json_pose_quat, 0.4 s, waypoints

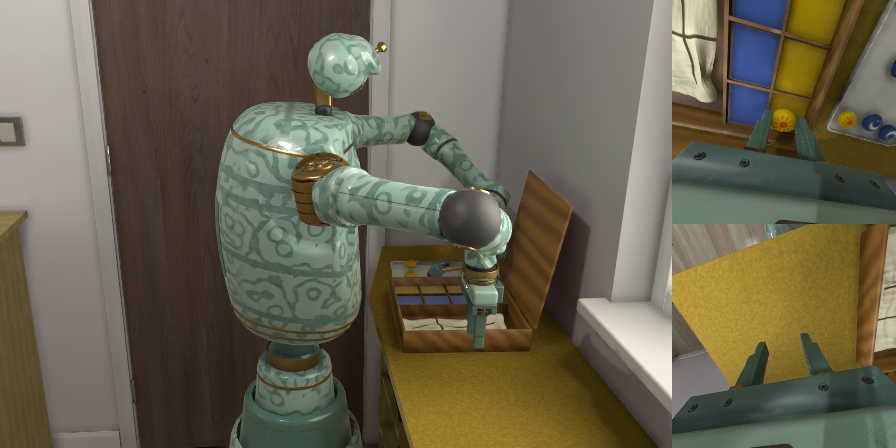R 369 -215 137, 0 1 -100, 0 100 1, 46. L 494 220 72, -1 0 -100, -1 100 0, 32. Base. Camera 55 -1457 808, 3 94 -33, 100 -3 0
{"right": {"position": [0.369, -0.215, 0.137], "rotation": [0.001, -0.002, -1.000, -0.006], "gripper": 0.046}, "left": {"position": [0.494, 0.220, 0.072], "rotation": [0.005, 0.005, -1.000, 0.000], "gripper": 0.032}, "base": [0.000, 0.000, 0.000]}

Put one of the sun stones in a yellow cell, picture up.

{"right": {"position": [0.369, -0.215, 0.138]}, "left": {"position": [0.494, 0.220, 0.052], "rotation": [0.001, 0.005, -1.000, 0.000], "gripper": 0.047}}
